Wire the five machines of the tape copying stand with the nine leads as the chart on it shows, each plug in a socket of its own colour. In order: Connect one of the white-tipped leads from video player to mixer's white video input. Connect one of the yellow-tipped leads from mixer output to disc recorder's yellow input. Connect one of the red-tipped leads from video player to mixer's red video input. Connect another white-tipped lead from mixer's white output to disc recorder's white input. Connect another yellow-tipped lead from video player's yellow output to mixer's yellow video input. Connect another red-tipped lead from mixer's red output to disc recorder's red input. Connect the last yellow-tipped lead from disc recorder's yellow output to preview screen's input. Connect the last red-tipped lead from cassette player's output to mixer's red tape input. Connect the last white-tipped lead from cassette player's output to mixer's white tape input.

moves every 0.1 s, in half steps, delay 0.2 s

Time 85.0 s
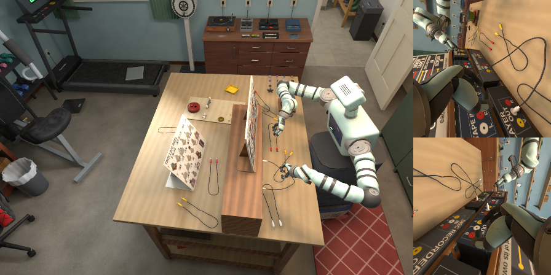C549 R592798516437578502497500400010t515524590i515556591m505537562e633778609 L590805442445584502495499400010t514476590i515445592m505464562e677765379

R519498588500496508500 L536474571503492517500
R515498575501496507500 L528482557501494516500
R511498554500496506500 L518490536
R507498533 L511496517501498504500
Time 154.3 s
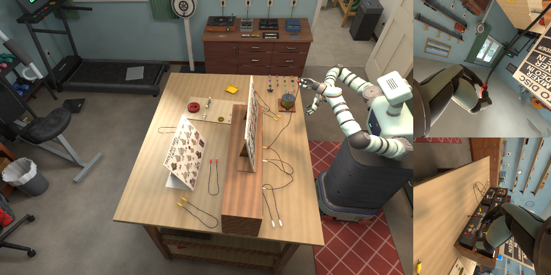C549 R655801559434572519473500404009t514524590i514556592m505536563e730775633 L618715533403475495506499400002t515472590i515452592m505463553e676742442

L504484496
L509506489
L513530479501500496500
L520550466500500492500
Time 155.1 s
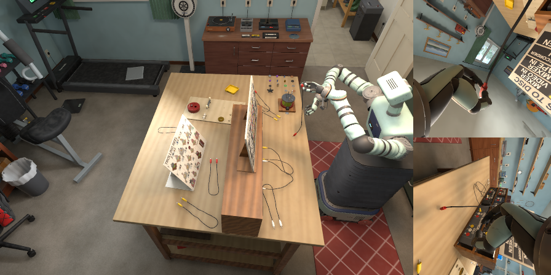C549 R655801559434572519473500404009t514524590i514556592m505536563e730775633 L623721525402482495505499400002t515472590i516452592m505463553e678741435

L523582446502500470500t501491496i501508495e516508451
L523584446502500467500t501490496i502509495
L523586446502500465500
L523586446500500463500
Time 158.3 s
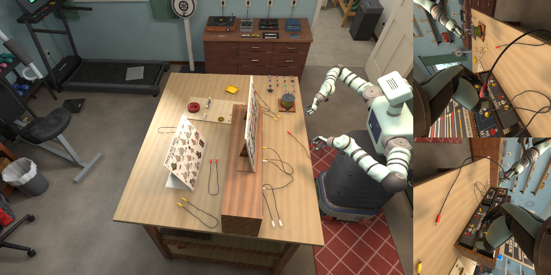C549 R655801559434572519473500404009t514524590i514556592m505536563e730775633 L643798480430571497504500400002t517472591i515452592m505463553e700757391

R499506499500504500500
R494512497499508499500 Lt499496498
R489520494497516497500
R483528494499524496500
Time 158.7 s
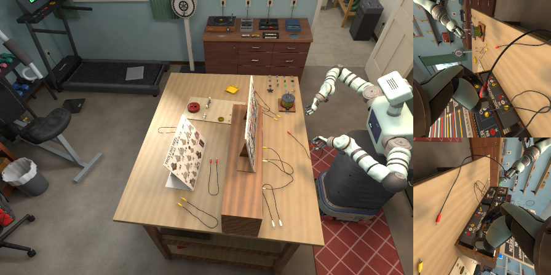C549 R655802559434573520471500404009t514524590i514556592m505536563e730775633 L643798480430571497504500400002t517472591i515452592m505463553e700757391

R479534493499528496500
R476538493497532494500
R475540491496534496500
R475540491497534497500
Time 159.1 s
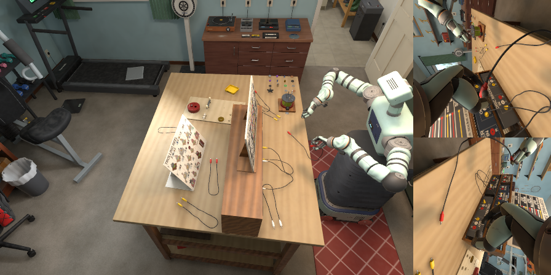C549 R650808558442575530453500412009t514524590i514556592m505536563e723780630 L643798480430571497504500400002t516472591i515452592m505463553e700757391

R473540493497534497500
R475540491496534496500
R476540493496534496500
R475540494496532496500
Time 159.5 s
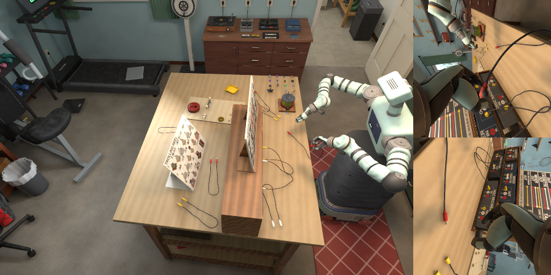C549 R644817557454578542432499427009t514524590i514556592m505536563e714786622 L643798480430571497504500400002t516472591i515452592m505463553e700757391

R477544494497530497500
R480546494496528499500
R484550496496520499500
R492554497499512499500
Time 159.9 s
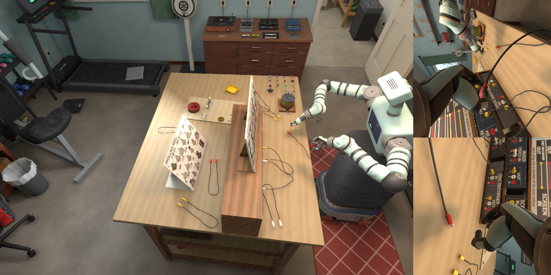C549 R639827555468581549416500446009t514524590i514556592m505536563e706792614 L643798480430571497504500400002t516472591i515452592m505463553e700757391

R499554499500506500500
R501548501
R501536501
R503522500
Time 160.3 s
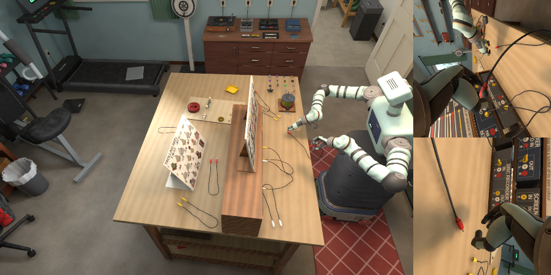C549 R637838555473582551412500453009t514524590i514556592m505536563e705799609 L643798480430571497504500400002t516472591i515452592m505463553e700757391

hold
R503504500
hold
hold
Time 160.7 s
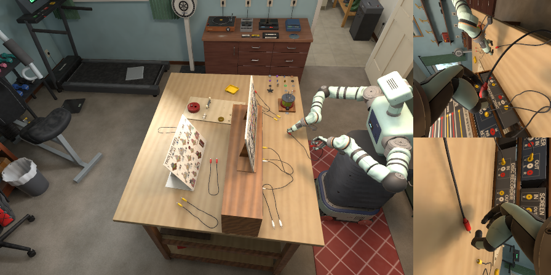C549 R637842555473582551412500453009t514524590i514556592m505536563e706802609 L643798480430571497504500400002t516472591i515452592m505463553e700757391

hold
R501506501
R503514500500498500500
R503524500500496500500 Lt499495498
R503530500e501504501
R503530500499498501500
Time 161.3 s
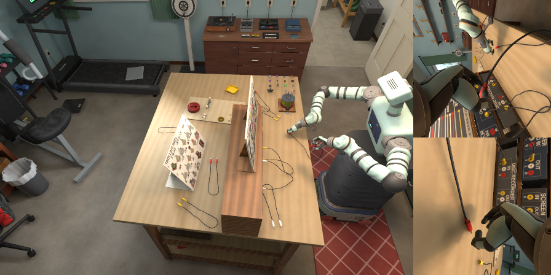C549 R637844555473582550412500452009t514524590i514556592m505536563e706803609 L643798480430571497504500400002t516472591i515452592m505463553e700757391

R503526500500498500500
R503520500500498500500
R501512501
R501506501
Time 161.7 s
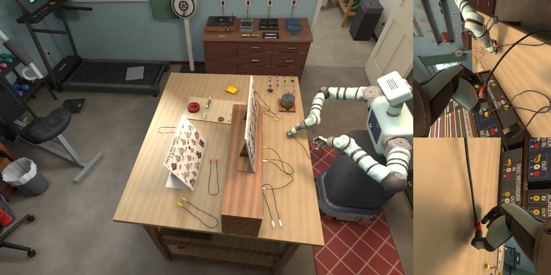C549 R637850555472582550413500451009t514524590i514556592m505536563e707805608 L643798480430571497504500400002t515472590i515452592m505463553e700757391

hold
hold
Rt501504501i501495500
hold
Rt500503500i501495500
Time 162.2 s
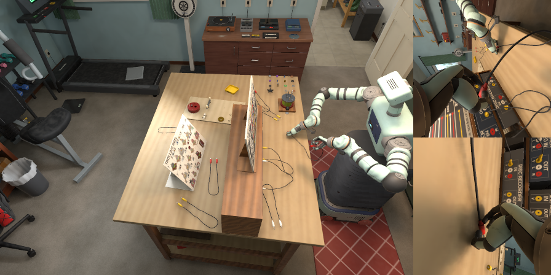C549 R637851555471582550413500450009t514524590i514556592m505536563e707806608 L643798480430571497504500400002t515472590i515452592m505463553e700757391

Rt500502500i500495500
Rt500502500i500495500
Rt500498500i500499500
Rt501501498i501497498m500500499
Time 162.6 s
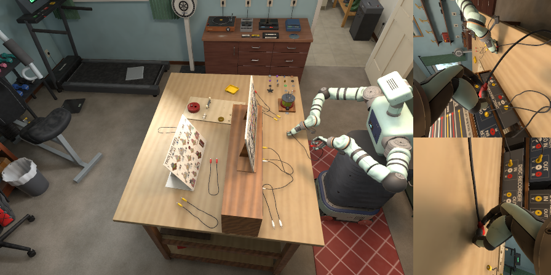C549 R637851554471582549413500450003t514527591i515550592m505536563e707806608 L643798480430571497504500400002t515472590i515452592m505463553e700757391

Rt501505496i501494496m500500497
Rt501509495i502492495
Rt500506497i501494497m500500497
Rt500504499i501495499m500500497
